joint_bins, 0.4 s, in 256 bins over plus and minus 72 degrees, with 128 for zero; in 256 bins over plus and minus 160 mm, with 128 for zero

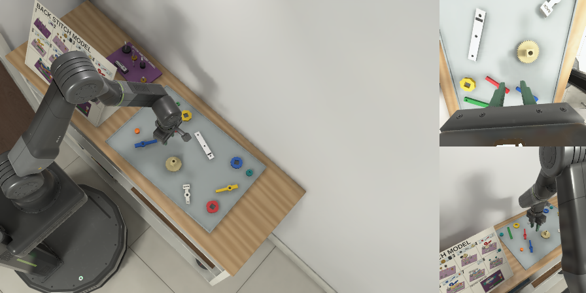R joints 14 45 90 0 44 67, 519 -182 944, 1 0 -100, -99 -15 -1, 32. Torso joints 539. Base. Camera 96 -619 2376, 35 18 -92, 67 -73 11

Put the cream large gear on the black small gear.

142 130 129 129 125 111 74 128 128 128 128
